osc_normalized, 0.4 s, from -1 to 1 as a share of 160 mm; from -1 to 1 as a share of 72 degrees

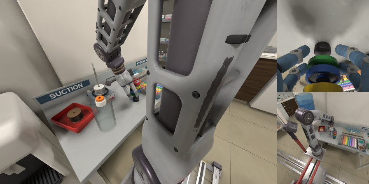R 593 -193 57, -17 -31 -93, 87 -50 1, 42, tips 18 -29 147, 18 29 147, -18 34 148, -18 -34 148. Base. Camera 304 120 358, 51 -65 -57, -79 -61 0

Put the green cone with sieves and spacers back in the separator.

[0.147, 0.118, 0.377, 0.000, -0.002, 0.164, 0.33, 0.000, 0.000, 0.000, 0.000, 0.000, 0.000, 0.000, -0.027, -0.011, 0.000, 0.028, -0.011, 0.000, 0.000, 0.000]
